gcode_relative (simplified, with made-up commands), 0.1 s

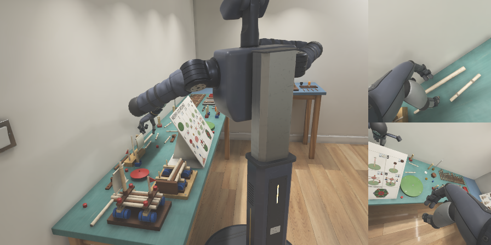R 451 -150 353, 0 0 -100, 90 43 0, 18, tips 14 30 125, 24 63 125, 7 63 125, -10 40 66, -21 39 60. L 608 374 64, 0 0 -100, -51 -86 0, 48, tips 15 -16 124, 24 -78 126, 7 -79 125, -10 -40 66, -21 -39 60. Base. Camera -851 530 620, 91 -24 -33, -28 -96 -7

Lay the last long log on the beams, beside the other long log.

T1 G91 G1 X0.0 Y0.0 Z0.0 A0.0 B0.0 C0.0 S18.2
T2 G91 G1 X1.1 Y1.3 Z-2.1 A0.0 B0.0 C0.0 S48.2
